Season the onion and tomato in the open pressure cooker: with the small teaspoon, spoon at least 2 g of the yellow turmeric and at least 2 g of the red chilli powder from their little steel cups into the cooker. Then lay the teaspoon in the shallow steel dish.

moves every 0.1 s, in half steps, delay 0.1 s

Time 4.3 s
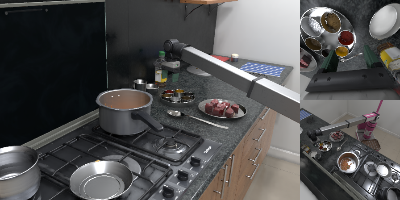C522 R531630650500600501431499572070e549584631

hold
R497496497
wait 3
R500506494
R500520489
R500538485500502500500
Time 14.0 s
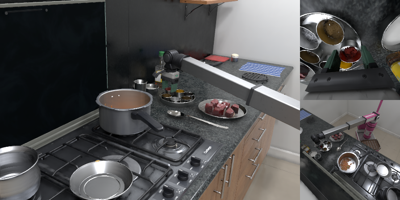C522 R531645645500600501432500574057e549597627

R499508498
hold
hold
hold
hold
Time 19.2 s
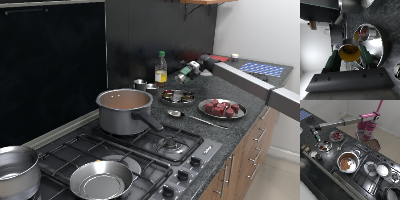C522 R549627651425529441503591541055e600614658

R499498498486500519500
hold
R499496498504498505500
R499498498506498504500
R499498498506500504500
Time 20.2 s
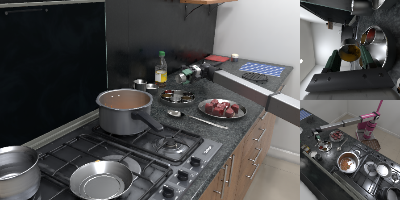C522 R549627651422508439485594532055e601623659

R499496498503500503500
R499496498506498504500
R499498498509498505500
R501496497515498505500
R500494496523498503500
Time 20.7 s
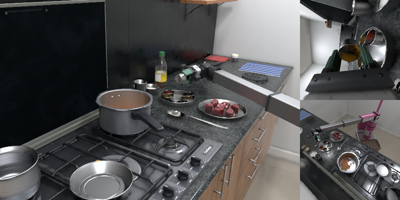C522 R549627651422509438482591536055e601623659

R498494496529498501500
R499494498532496499500
R499494498533494501500
R499496498530494505500
R498498496527494508500
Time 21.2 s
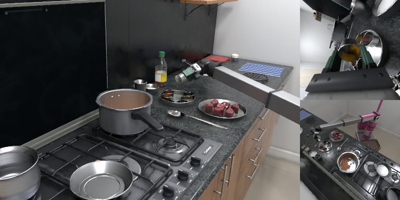C522 R549627651423523440479580557055e600616659

R499496498524494510500
R499496498523494512500
R499496498523492512500
R498496496523492512500
R499494498523492512500
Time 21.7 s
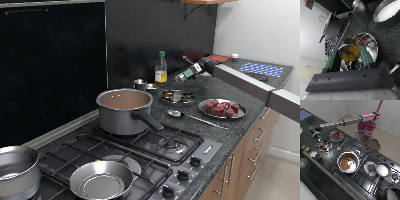C522 R549627651425529441469563571055e600614658

R501496497523492512500
R501496497523492512500
R498496496524492511500
R499494498524492511500
R499494498524492510500
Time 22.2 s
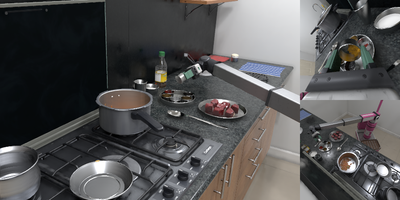C522 R549627651426532442457544579055e599612658

R499496498524490510500
R498496496524490510500
R499496498524490510500
R499496498524490510500
R499496498524490510500
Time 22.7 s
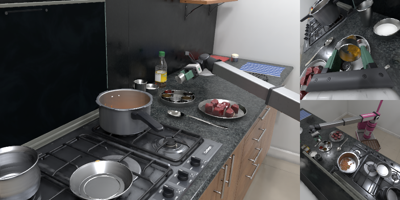C522 R549626651427538443447523582055e599609657

R499496498524490510500
R501496497524490510500
R499496498521490509500
R499498498523490508500
R499498498520490502500
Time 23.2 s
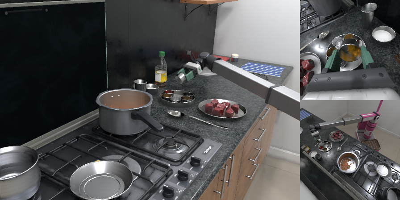C522 R549626651429543445439501579055e598607656

R498496496518496490500
R498494496507512465500
R498494496497530441500
R498496496493544427500
R496498495495552422500
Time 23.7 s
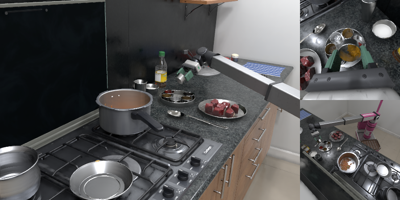C522 R549626651438562452443506582055e594598653

R495498493500560424500
R496502495506564428500
R496518495516562430500
R494534496526558433500
R496550495529546444500
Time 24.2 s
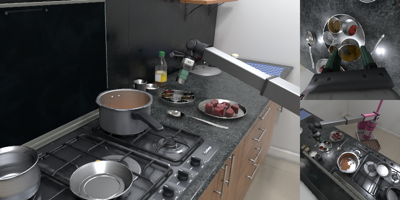C522 R548628650472594479503523597055e578586640

R496564495526532459500
R498568496516516476500
R499562498507506491500
R500542500
R499526498501500502512
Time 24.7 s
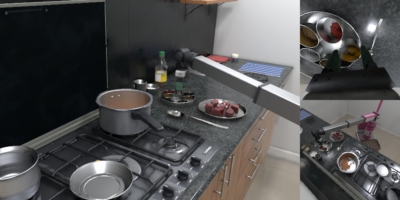C522 R548643650500600500531500595055e564597630

hold
R499500498
R499496498
hold
hold
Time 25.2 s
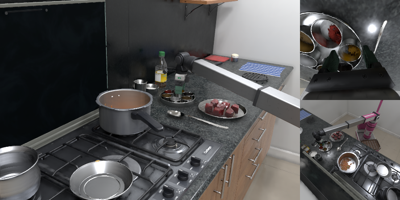C522 R547647650499600500531500595067e565601630

hold
hold
R499484498
R499470498500500500497
R502452504500502500500
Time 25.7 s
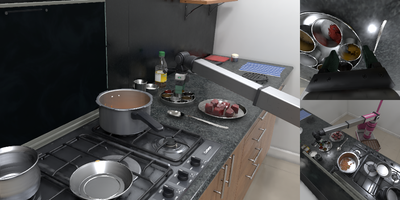C522 R547646650499600500531500595067e565600630

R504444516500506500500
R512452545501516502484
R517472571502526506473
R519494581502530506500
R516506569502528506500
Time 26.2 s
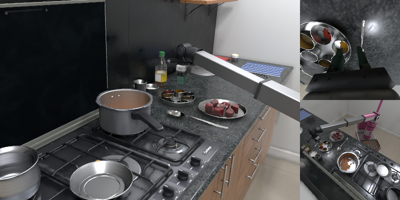C522 R550637660497600501543500590037e567591638

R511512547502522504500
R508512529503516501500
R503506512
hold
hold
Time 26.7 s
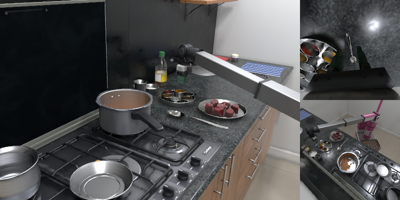C522 R552640670496600503556500583037e570593648

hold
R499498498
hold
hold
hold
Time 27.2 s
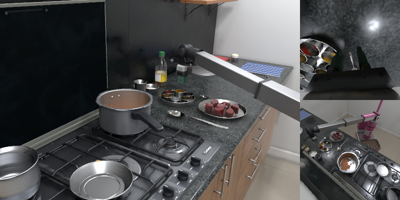C522 R552640670496600503556500583037e570594648

R503506492500500500497
R512514486497498499495
R521528478496498495500
R528536473495498493500
R527544471497498493500
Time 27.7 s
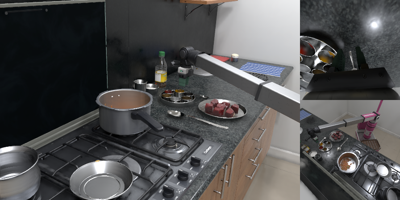C522 R555644667497600501555500584032e572597647

R524544475498498494500
R513536484498498496500
R506526493
R499512498
hold
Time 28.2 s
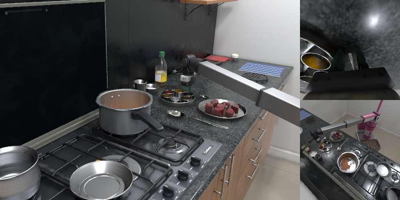C522 R559654663501600500554500584032e574606643

R499496498
hold
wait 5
R508496492
R516496487
R524496479
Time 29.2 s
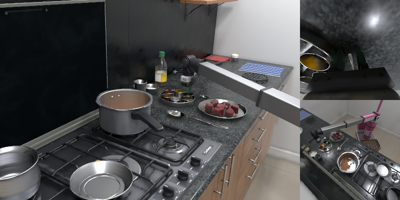C522 R560654663501600500554500584032e575607643

R527496478500502500500
R527496478
R521496483
R511498489
hold
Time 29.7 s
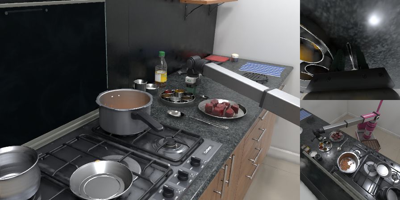C522 R566654658501600500554500584032e581607638

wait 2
R501496497
hold
R503498497500498500500
hold
R500500496
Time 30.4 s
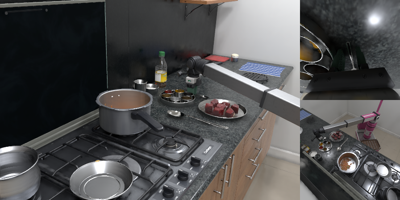C522 R567654658501600499554500584032e582607638

R498500496
R499502498
hold
R501500497
R501500497
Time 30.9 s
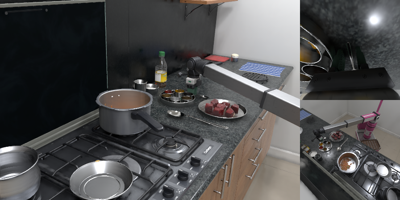C522 R567655658501600499554500584032e582608638

R499502498
R499496498
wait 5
R501496497499500498468
R501496497499498498500
hold
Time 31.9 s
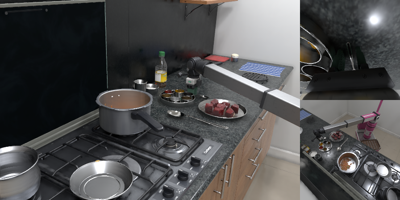C522 R567656657501600499554500584032e582608638

hold
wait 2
R499480498
R497460499
R489436500503500503500
R475422502506500508500
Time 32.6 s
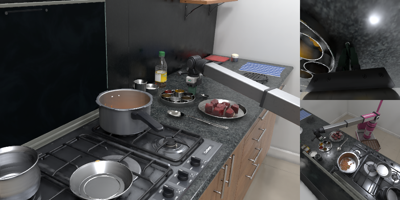C522 R567652657502600499553500585008e582605638

R453418502512498519500
R435430501516494528500
R435446495517488530500
R445460488516482528500
R454472485514476529500
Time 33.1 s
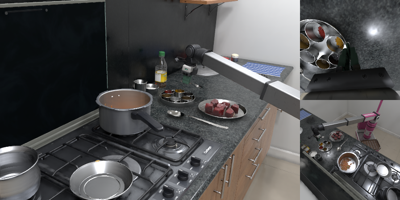C522 R555635658485598509549500587008e578590634

R459476480514474529500
R464476481512474528500
R465474478510476528500
R468476481508476529500
R472476479508474529500
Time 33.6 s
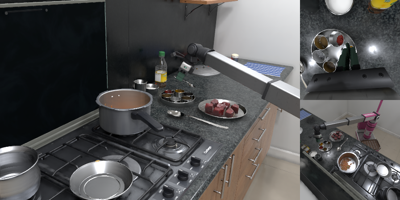C522 R544629654459590513529500596008e581589628

R474478480506474530500
R474478480504474529500
R478480483504474529500
R480480484502474530500
R482482484500476530500
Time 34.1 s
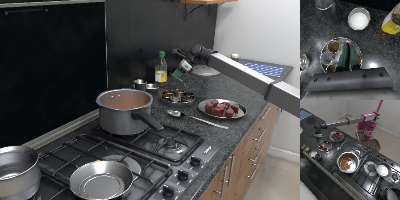C522 R537625649435576504507500600008e585591627

R483482485500476530500
R484482487499474529500
R487486490497474529500
R492500492495478528500
R498516496496484526500
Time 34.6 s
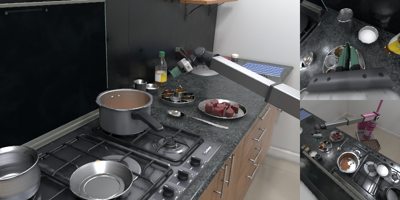C522 R533621646418556487484500599008e589596632

R501532497497490519500
R504538498497496512500
R502532499499500503500
R499524498501500493500
R494518496505500481500
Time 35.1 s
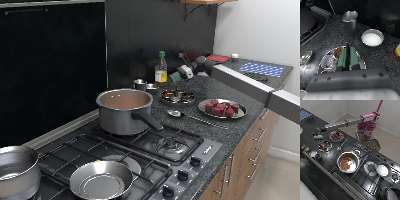C522 R534629646412543479477500597008e592609636

R494514496507500475500
R494512496506500474500
R497514497506500474500
R495512498505500476500
R497510497506500478500
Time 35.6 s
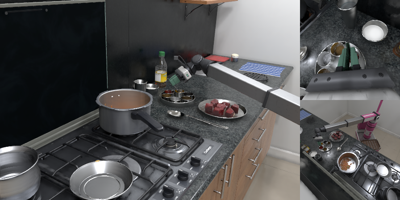C522 R532634646423560481477500597008e586606634

R499508498505500481500
R501506497504500483500
R499506498503500486500
R499506498505500485500
R497506497506500482500
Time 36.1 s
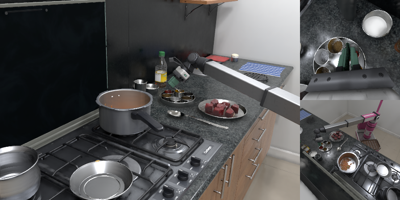C522 R532637646434573484477500597008e581603634

R494506496506500478500
R490506496506500474500
R488506497508500466500
R487504495509500464500
R487498495510500461500
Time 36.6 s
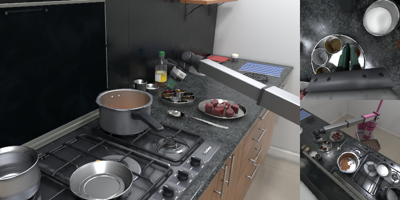C522 R531639645450586488477500597008e571600632

R490496496510500461500
R490494496510500461500
R490494496508500462500
R492490497508500462500
R492490497508500466500
